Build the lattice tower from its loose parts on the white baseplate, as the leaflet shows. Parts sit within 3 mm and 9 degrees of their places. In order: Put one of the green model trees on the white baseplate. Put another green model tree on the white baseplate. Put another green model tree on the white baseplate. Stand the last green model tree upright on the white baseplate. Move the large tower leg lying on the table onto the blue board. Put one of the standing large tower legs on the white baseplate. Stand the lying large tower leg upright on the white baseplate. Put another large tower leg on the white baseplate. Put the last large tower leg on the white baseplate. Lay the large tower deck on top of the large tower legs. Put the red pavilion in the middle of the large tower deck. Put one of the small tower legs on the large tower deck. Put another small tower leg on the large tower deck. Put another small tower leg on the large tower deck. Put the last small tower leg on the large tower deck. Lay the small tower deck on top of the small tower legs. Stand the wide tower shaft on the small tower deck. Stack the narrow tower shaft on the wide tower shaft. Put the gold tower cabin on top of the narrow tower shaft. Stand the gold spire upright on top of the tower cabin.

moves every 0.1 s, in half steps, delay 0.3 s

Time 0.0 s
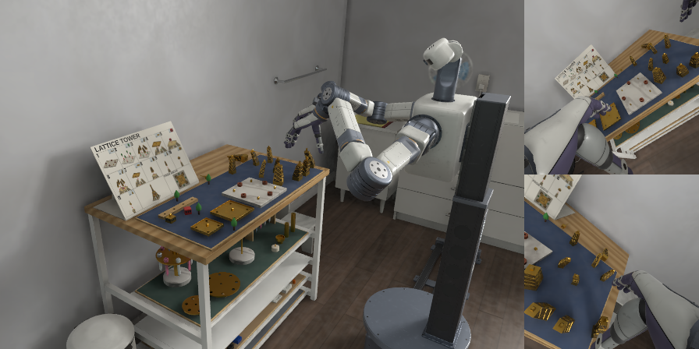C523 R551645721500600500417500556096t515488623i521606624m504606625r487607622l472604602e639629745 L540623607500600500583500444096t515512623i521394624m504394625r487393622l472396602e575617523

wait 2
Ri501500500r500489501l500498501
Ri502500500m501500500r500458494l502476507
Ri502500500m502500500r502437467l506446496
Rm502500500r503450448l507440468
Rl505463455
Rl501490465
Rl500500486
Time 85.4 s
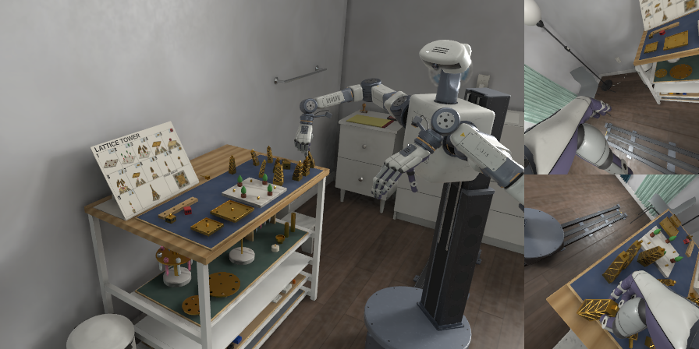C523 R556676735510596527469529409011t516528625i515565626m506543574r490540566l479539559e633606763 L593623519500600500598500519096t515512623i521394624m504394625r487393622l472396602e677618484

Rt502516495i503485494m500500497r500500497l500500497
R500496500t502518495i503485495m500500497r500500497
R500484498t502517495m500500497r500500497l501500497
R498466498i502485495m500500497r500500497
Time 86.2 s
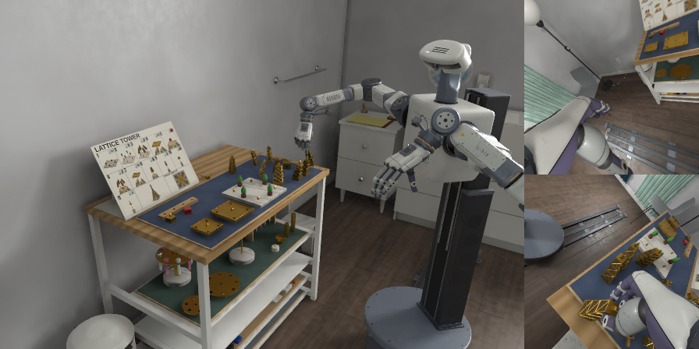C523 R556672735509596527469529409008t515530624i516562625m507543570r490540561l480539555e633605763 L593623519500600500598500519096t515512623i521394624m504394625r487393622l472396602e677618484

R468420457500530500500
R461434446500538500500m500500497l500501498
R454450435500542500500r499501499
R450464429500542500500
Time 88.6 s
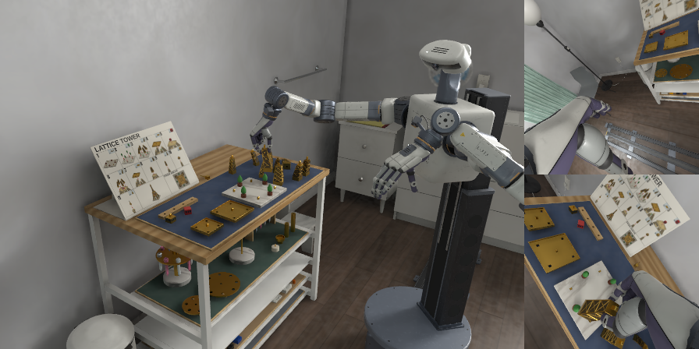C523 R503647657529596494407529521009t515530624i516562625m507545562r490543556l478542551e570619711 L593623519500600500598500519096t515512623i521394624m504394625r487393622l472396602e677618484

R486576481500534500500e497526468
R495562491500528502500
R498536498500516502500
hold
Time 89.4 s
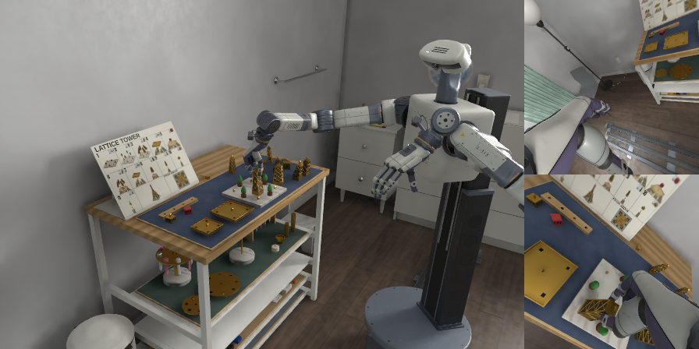C523 R496666647524596484421529554009t517530624i516562625m507545562r490543556l478542551e567626695 L593623519500600500598500519096t515512623i521394624m504394625r487393622l472396602e677618484

R504524504492502499500
R502516500
R500514498
R500514498
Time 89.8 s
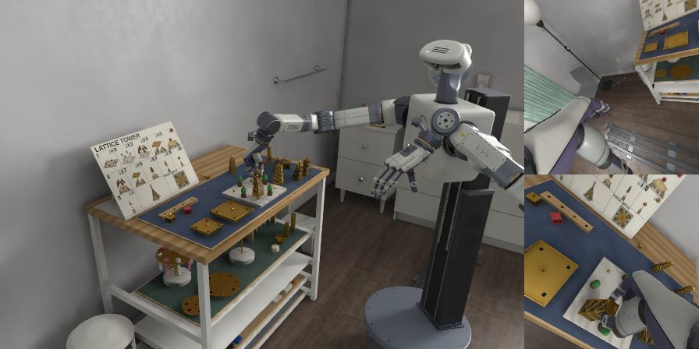C523 R496668647524595480422531554009t517530624i516562625m507545562r490543556l478542551e567627697 L593623519500600500598500519096t515512623i521394624m504394625r487393622l472396602e677618484

R500516500
R500514502
R500510502
R500504500
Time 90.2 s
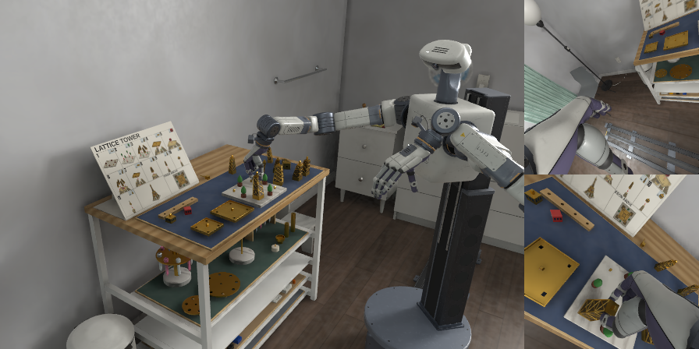C523 R497671647524595479422532554009t517530624i516562625m507545562r490543556l478542551e568629697 L593623519500600500598500519096t515512623i521394624m504394625r487393622l472396602e677618484

Rt500516495
hold
hold
Rt501508498i501492498
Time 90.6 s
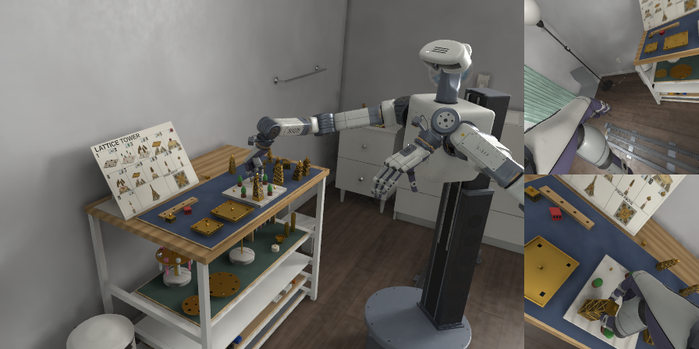C523 R497673647524595479422532554009t517530624i516562625m507545562r490543556l478542551e568630697 L593623519500600500598500519096t515512623i521394624m504394625r487393622l472396602e677618484

Rt501500500i501500500
Rt500498500i500502500
Rt500496500i500504500
R500500500t500492500i500508500m500499503r500499502l500499501
Ri499508500m500499506r500496503l501498505
Rt499497500i499505500r500499505l500499504
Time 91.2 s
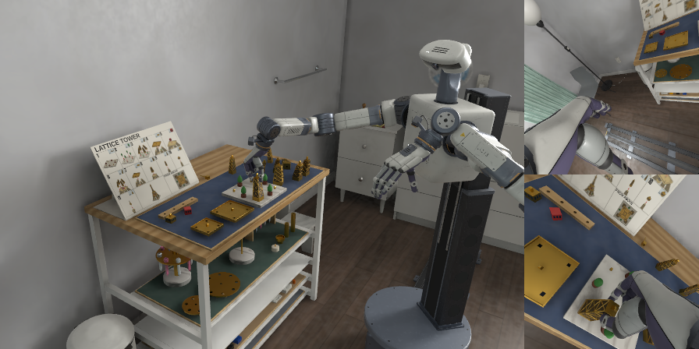C523 R497673647524595479422532554012t516528624i516564626m507545562r490543556l478542551e568630697 L593623519500600500598500519096t515512623i521394624m504394625r487393622l472396602e677618484

Rm500500506r500499504l501498504
Rm500500505r500501505l500499504
Rm499499505l501499504
Rr500501503
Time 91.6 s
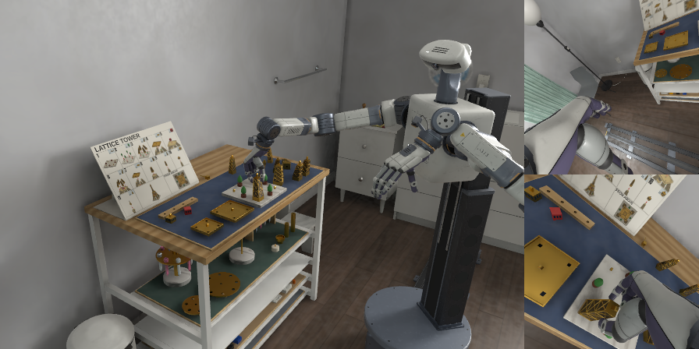C523 R497673647524595479422532553022t516521624i515572626m507544568r490540559l478540554e568630697 L593623519500600500598500519096t515512623i521394624m504394625r487393622l472396602e677618484

Rm500500502r500500502
R498490502
R493470505r500499501
R492454521498498502500r500499501
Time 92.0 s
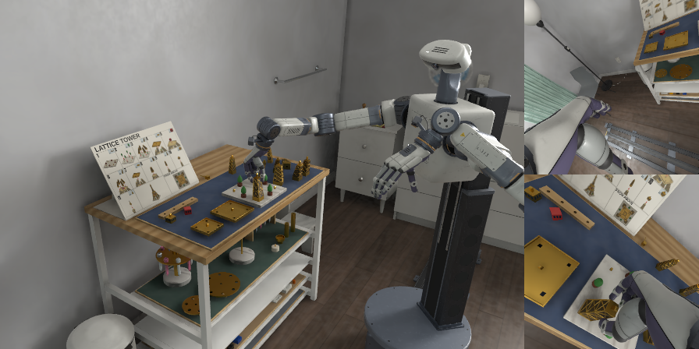C523 R497673647524595479422532553021t515522624i515573626m506543573r490541564l479539559e568630697 L593623519500600500598500519096t515512623i521394624m504394625r487393622l472396602e677618484

R500450544497494506500
R513464574495488508500t500497500i500502500
R529484597493484511500e543506615
R538502612491482511500
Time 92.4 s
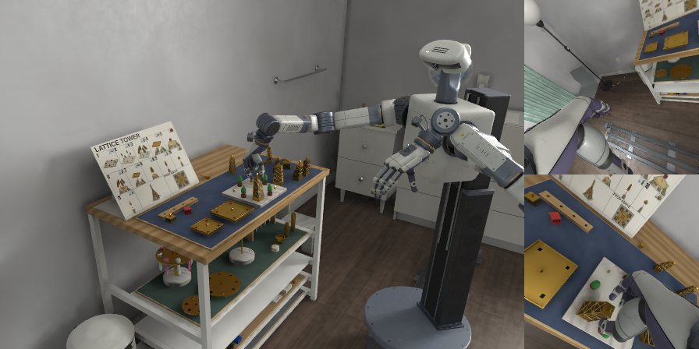C523 R495668648524595479421531553022t515522624i515573626m507544574r490540566l479539559e568628698 L593623519500600500598500519096t515512623i521394624m504394625r487393622l472396602e677618484

R541508616489480513500
R541508614489478513500
R541506614489480513500
R543506617489480511500
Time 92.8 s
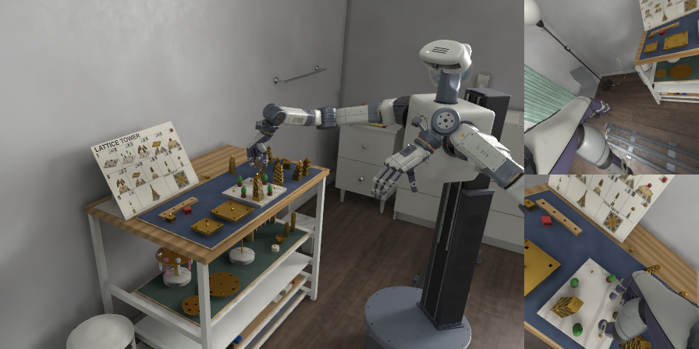C523 R500664665519595477415528544025t515519624i515574626m507544574r490540566l479539559e575628718 L593623519500600500598500518096t515512623i521394624m504394625r487393622l472396602e677618484

R541506614489480511500
R541506616489480511500
R541506614487480511500
R541508614487480509500
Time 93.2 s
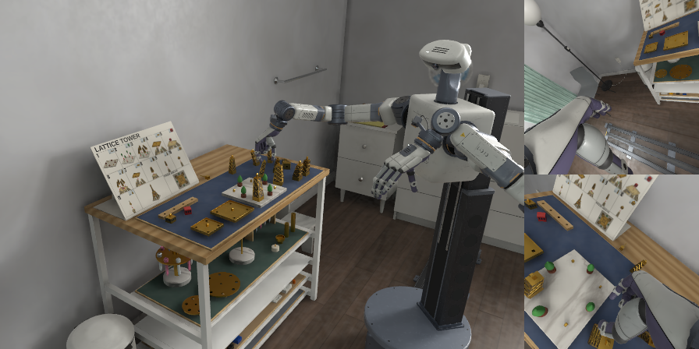C523 R508665687514595472407523530025t515519624i515575626m507544574r490540566l479539559e592630740 L593623519500600500598500519096t515512623i521394624m504394625r487393622l472396602e677618484

R541508614487480509500
R541508616487480509500
R541510618485480509500
R539514616485480509500
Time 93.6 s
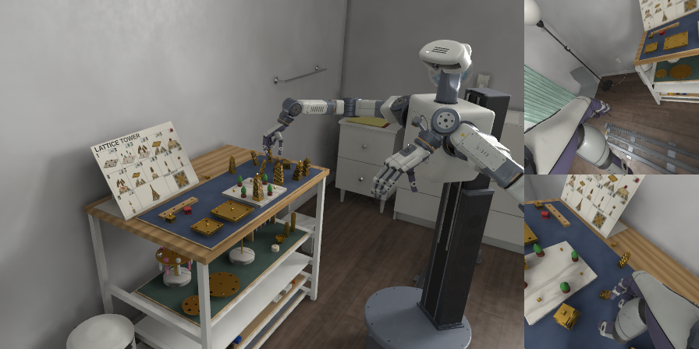C523 R516667709512594467403518515025t515519624i515575626m507544574r490540566l479539559e611624754 L593623519500600500598500518096t515512623i521394624m504394625r487393622l472396602e677618484

R537518614485480509500
R535530602487482509500
R529552579487482509500
R520566548487484507500
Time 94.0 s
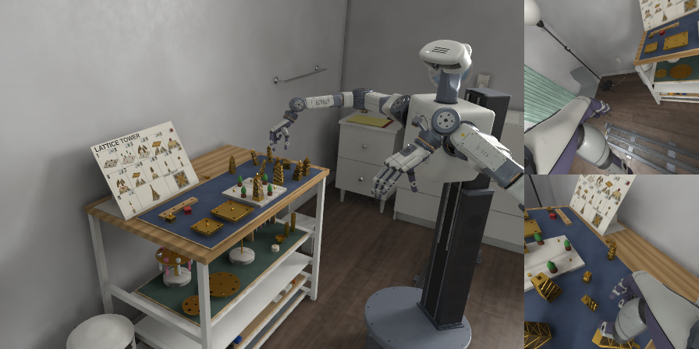C523 R524668732512591460401513500025t515519624i515575626m507544574r490540566l479539559e624615761 L593623519500600500598500519096t515512623i521394624m504394625r487393622l472396602e677618484

R510570517489486505500
R502550498494490503500
R501526494
R500506498500498500500
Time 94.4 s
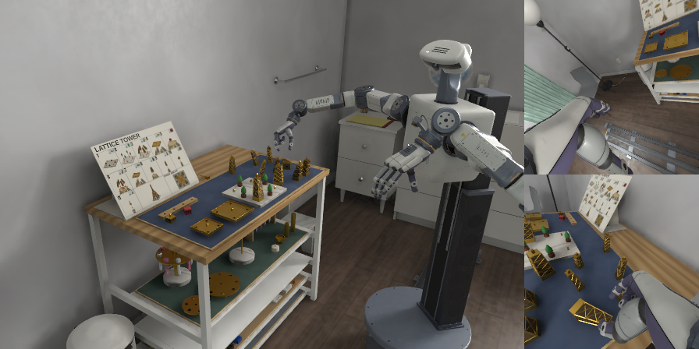C523 R529677748511588453401506488025t515519624i515575626m507544574r490540566l479539559e625615761 L593623519500600500598500519096t515512623i521394624m504394625r487393622l472396602e677618484

hold
hold
R501512494500502496500
R501524488499504494500e496500498
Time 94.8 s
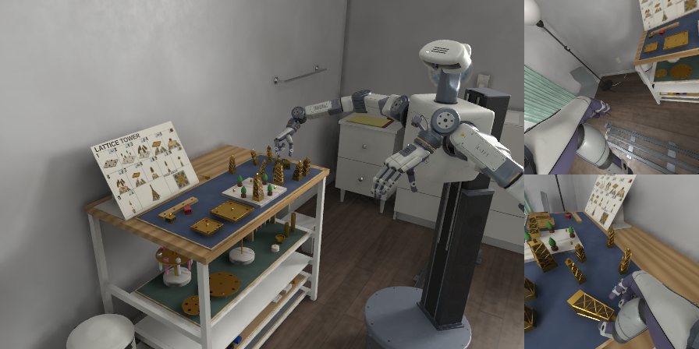C523 R530684748512586451402505483025t515519624i515575626m507544574r490540566l479539559e623619760 L593623519500600500598500519096t515512623i521394624m504394625r487393622l472396602e677618484

R501532486
R501530488t500505500i500495500
R503526490t500507499i500493499m500500499
R503520494t500504500i500496500m499500500
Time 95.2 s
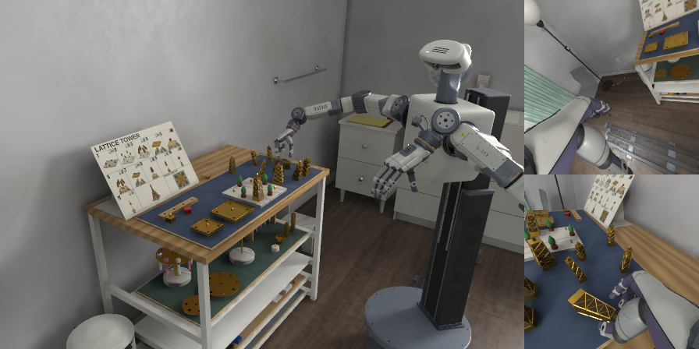C523 R530686747514586451401507484025t515519624i515575626m507544574r490540566l479539559e623620760 L593623519500600500598500519096t515512623i521394624m504394625r487393622l472396602e677618484

R502510496t501507499i501493499m500500499r500500499
Rt500498500i500501500m500500501r500500501
Rt500499500i500501500r500500501
Rt499502501i499497501
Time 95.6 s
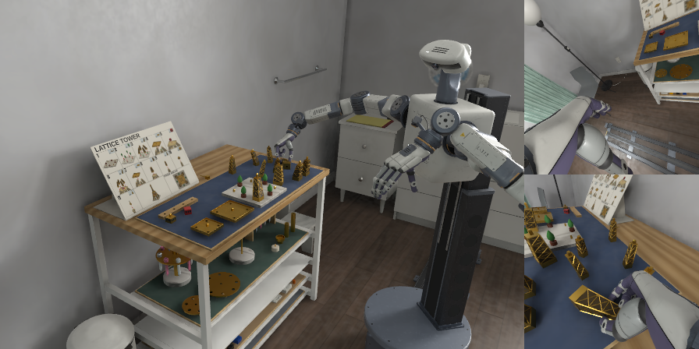C523 R530691745514586450401507485017t515524624i515569625m506544574r490540566l479539559e622621759 L593623519500600500598500519096t515512623i521394624m504394625r487393622l472396602e677618484

Rt500503500i500496500
Rt500504500i500495500
Rt500505500i500494500
Rt500503499i500496499r500500499
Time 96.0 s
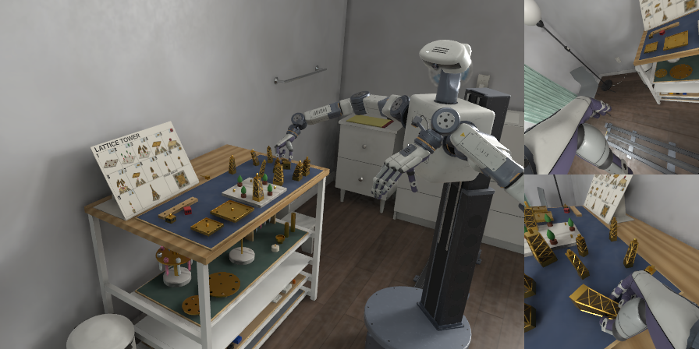C523 R530691745514586450401507485016t515525624i515568626m506544575r490540567l479539559e622621759 L593623519500600500598500519096t515512623i521394624m504394625r487393622l472396602e677618484

Rt501511497i502488496m500500497r500500497l500501499
R500502500t502519494i504481493l500500497
Rt502522493i504479492m500500497r500500497l501500497
R500498500t502523493i503478492m500500497r500500497l501501497
R500482500m500500497r500500497l501501498
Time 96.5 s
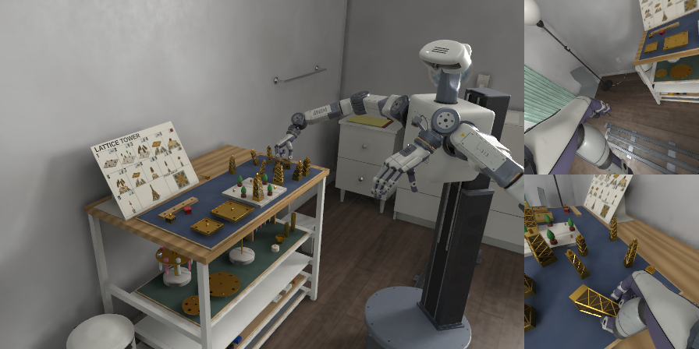C523 R530691745514586450401507485010t515528624i515563625m506544573r490540565l479539558e622621759 L593623519500600500598500519096t515512623i521394624m504394625r487393622l472396602e677618484

R500464500m500500497r500500497l500500498
R498440496m500500497r500500497l500500498
R497422488502498500500
R492412473512490499500m500500497r500501497l500501498
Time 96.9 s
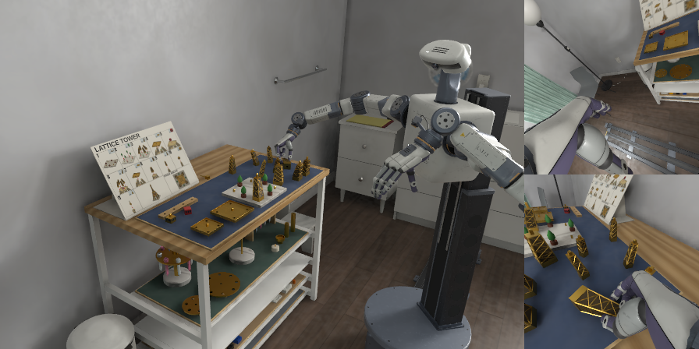C523 R530689745514586450401507485009t515529624i515563625m506544569r490540561l479540555e622621760 L593623519500600500598500519096t515512623i521394624m504394625r487393622l472396602e677618484

R490416461522480498500
R487426449530474499500m500500497
R484436438532474499500r499501499l500501499
R482450430532474501500
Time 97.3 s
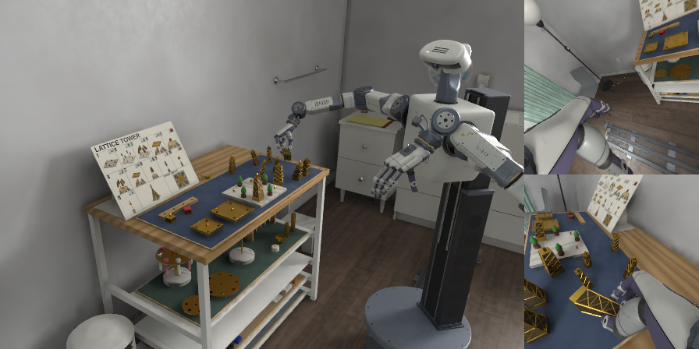C523 R530675742516588455402508481009t515529624i515563625m507544566r490541558l479540552e625615761 L593623519500600500598500519096t515512623i521394624m504394625r487393622l472396602e677618484

R481458422532474501500m500501499r500501499l500501499
R482464418532474503500
R480468416532474505500
R482472416531474507500r499501499
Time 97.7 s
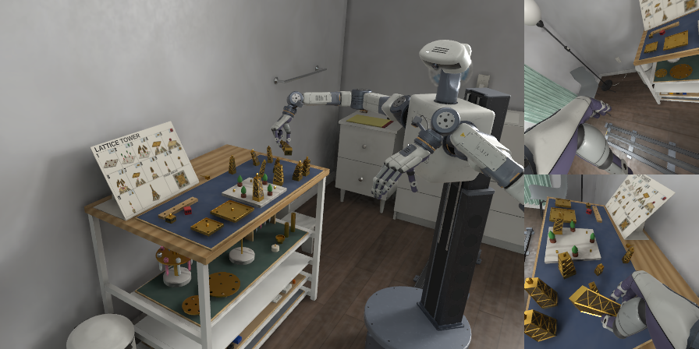C523 R527664730522595479407514467009t515529624i515563625m507544564r490541557l478541551e620616759 L593623519500600500598500519096t515512623i521394624m504394625r487393622l472396602e677618484

R482472414531474507500
R482472414531474509500e439508464
R482474414531472511500
R484474416529472513500
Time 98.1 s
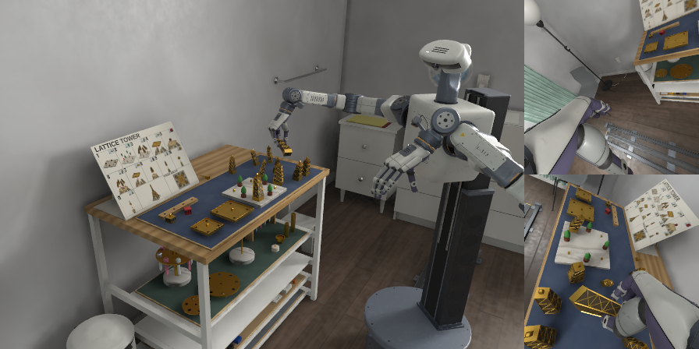C523 R523658715520598503413519455010t515529624i515563625m507545563r490542556l478542551e610621755 L593623519500600500598500519096t515512623i521394624m504394625r487393622l472396602e677618484

R484474416529474513500
R484474416529474515500
R484476416529474515500
R486482414527474517500
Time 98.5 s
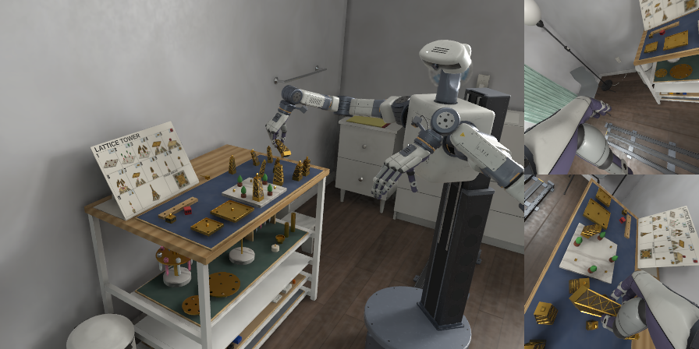C523 R519652700510596526420523444010t515529624i515563625m507545563r489542556l478542551e599622747 L593623519500600500598500519096t515512623i521394624m504394625r487393622l472396602e677618484

R486488414526474519500
R486502414526474519500
R486514418526474521500
R489536429522474522500
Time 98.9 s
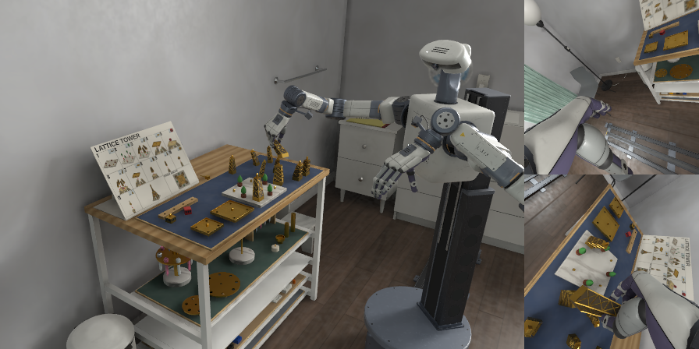C523 R516648684494589544428527436010t515529624i515563625m507545563r489542556l478542551e588623738 L593623519500600500598500519096t515512623i521394624m504394625r487393622l472396602e677618484

R492554439522472524500
R496572455522472524500
R499578470520474524500
R501578484518478522500e515528509
